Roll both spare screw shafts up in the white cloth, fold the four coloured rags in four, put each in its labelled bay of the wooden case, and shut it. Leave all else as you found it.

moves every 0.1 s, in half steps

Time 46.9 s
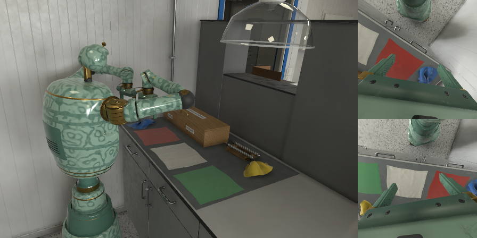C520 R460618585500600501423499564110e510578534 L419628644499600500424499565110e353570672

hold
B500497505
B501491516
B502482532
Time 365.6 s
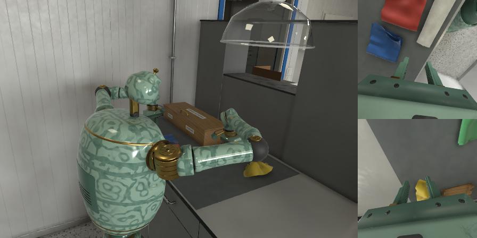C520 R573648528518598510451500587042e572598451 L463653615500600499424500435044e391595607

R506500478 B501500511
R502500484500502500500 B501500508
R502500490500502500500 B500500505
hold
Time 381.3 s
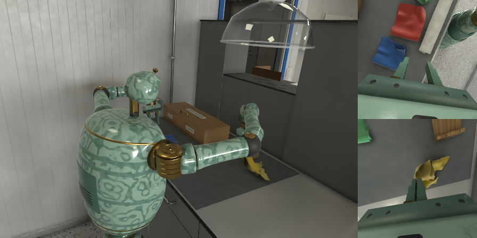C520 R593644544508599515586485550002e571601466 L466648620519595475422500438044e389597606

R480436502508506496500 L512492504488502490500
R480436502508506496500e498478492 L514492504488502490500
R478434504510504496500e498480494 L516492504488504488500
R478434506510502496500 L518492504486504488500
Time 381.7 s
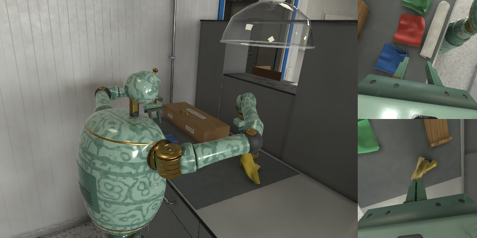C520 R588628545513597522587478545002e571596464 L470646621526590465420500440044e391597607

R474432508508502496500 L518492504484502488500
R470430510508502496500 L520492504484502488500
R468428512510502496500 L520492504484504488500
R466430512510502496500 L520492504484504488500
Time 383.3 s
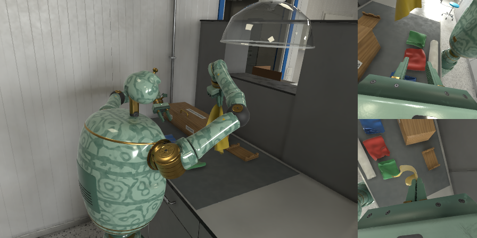C520 R556590561519589540586465536002e558576477 L486640623544556430415500447044e411603612

R444488537502498502500 L516496496490504494500
R442488539502498502500 L516494494490504492500
R440490541504500502500 L516494494490502492500
R438492543504500502500 L514496494492502494500
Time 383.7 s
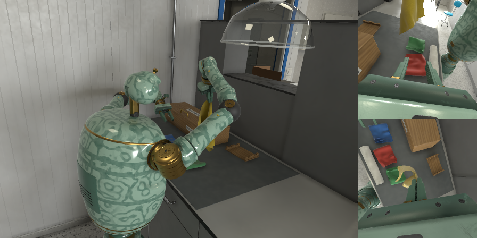C520 R542588570517589542587466536002e551574486 L490639623545547424414500449044e416606612

R436492545504500502500 L514496492490502494500
R436494545504500502500 L516494492490502494500
R442496541502498502500 L512496492492502496500
R450496537502498502500 L512496492494502496500
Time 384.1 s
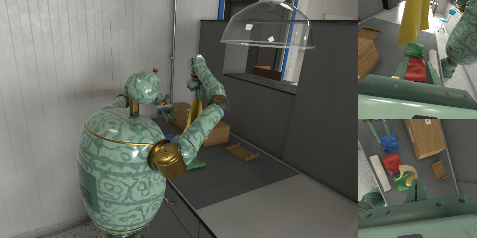C520 R529587580515589543587467536002e541572495 L493639621545541420413500451044e420607612

R464496526502500502500 L508498494494502496500
R476498516 L504498496
R488500508502500500500
hold
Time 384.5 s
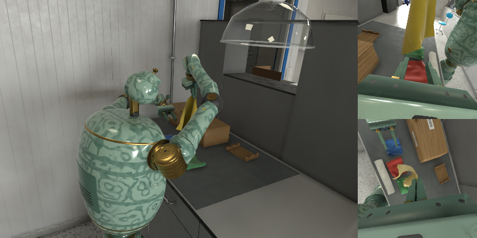C520 R524587584515589544588468536002e536572499 L495638620545537419413500451044e421608612

hold
R500498498
hold
hold
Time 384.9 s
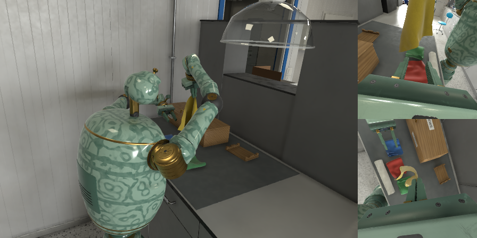C520 R524587584515588544588468536002e536572499 L495638620545538419413500451044e421608612

hold
hold
hold
hold
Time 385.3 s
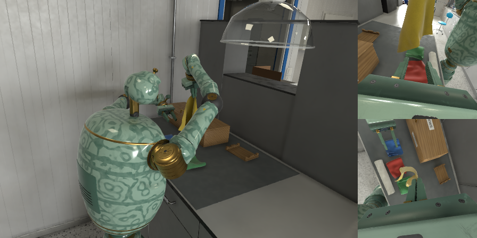C520 R524587584515588544588468536002e536572499 L495638620545538419413500451044e421608612

hold
hold
hold
hold
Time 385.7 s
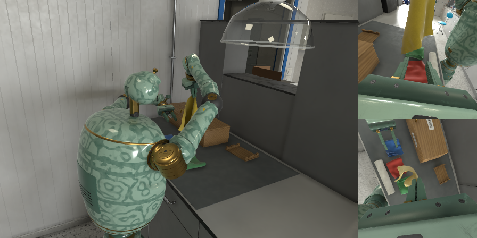C520 R524587584515588544588468536002e536572499 L495638620545538419413500451044e421608612

hold
hold
hold
hold
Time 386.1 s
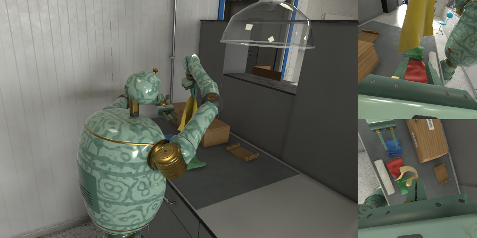C520 R524587584515588544588468536002e536572499 L495638620545538419413500451044e421608612

hold
hold
hold
hold
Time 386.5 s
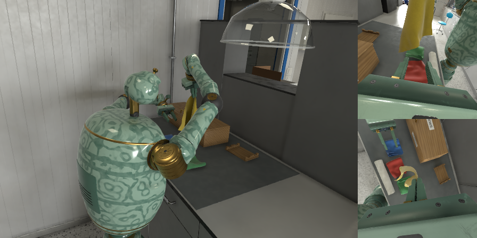C520 R524587584515588544588468536002e536572499 L495638620545538419413500451044e421608612

hold
hold
hold
hold
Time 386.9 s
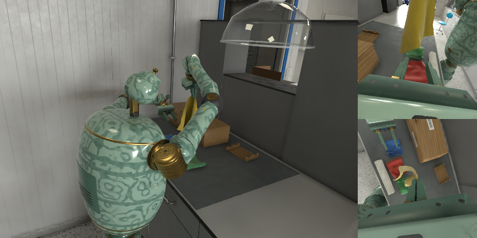C520 R524587584515588544588468536002e536572499 L495638620545538419413500451044e421608612

hold
hold
hold
hold
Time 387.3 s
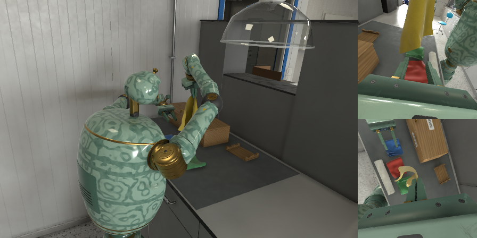C520 R524587584515588544588468536002e536572499 L495638620545538419413500451044e421608612

hold
hold
hold
hold
